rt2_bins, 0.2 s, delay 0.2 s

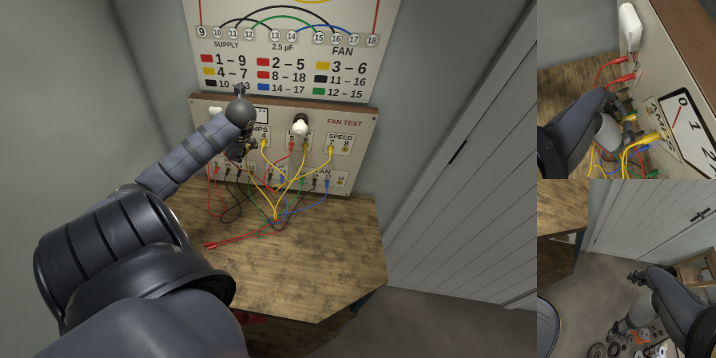R 361 -193 160, -14 -6 -99, 98 10 -14, 96, tips 15 -12 123, 21 106 124, 4 106 125, -13 107 122, -28 104 102. L 452 559 237, 63 -2 -78, 56 -68 47, 1, tips 18 -35 106, 18 -57 108, 6 -45 62, -10 -43 56, -22 -42 51. Base. Head 49 46. Camera 103 61 728, 46 53 -72, 76 -65 0

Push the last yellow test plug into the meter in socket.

0 128 128 128 128 128 128 0 128 128 128 128 128 128 128 128 128 128 128 128 128 128 128 129 130 128 128 128 128 255 128 127 128 128 129 128 128 128 129 128 128 128 128 128 128 128 128 128 128 128
